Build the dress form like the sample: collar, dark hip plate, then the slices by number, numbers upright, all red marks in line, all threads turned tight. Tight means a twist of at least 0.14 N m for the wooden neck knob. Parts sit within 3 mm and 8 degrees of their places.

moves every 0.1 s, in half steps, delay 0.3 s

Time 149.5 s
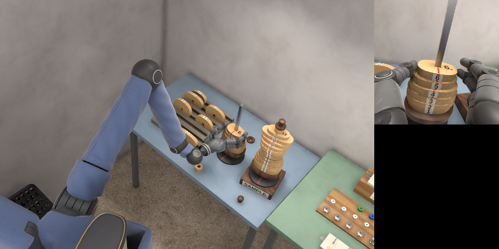C546 R583862587574501567567486427097t500443677i515566678m485560678e480752554

R470490501483504500500i500497500e431464507
R470492501480504501500i500497500e439458498
R463486507475506503500e437436480
R454482519467510507500e425420467
R451480537465512512500e426418458
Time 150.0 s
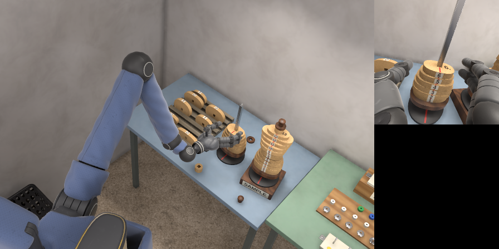C546 R575858583576508565565478427114t500432677i515569678m485567678e469741552

R456480552467514517500
R466482566472516523500
R472484577475516527500
R481486587478518530500
R487488594481518531500
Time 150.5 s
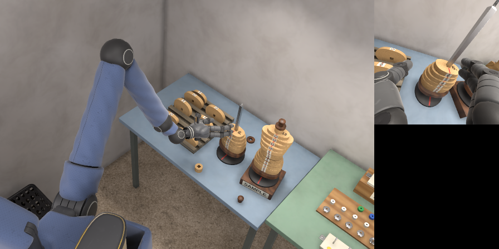C546 R564855590580529553560463429114t500431677i515568678m485567678e452722543

R491490600485518533500
R494494603489518534500
R498498604490518537500
R501502608490516537500e564550529
R500506610493514536500
